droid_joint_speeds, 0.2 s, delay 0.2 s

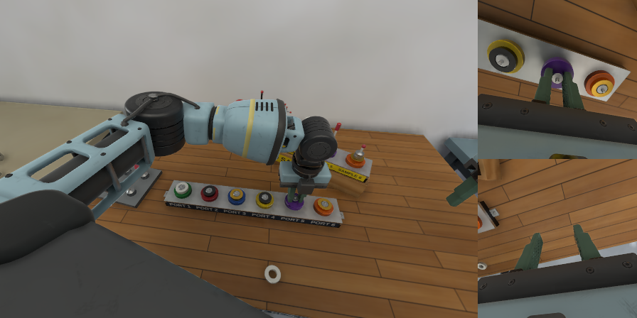R joints 119 47 -93 86 -85 93 -154, 551 -312 179, 0 -1 -100, 21 -98 1, 51. L joints 106 13 -95 84 86 -83 93, 503 14 63, 0 -1 -100, 37 -93 1, 17. Torso joints 452. Base. Head 24 45. Camera 160 33 520, 65 29 -71, 41 -91 0

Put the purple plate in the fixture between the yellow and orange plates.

[0.00, -0.01, 0.00, -0.01, 0.00, 0.00, -0.01, 0.54, -0.02, -0.02, 0.02, -0.05, 0.01, -0.02, -0.90, 1.00, 0.001, 0.000, 0.000, 0.00, 0.00, 0.00]
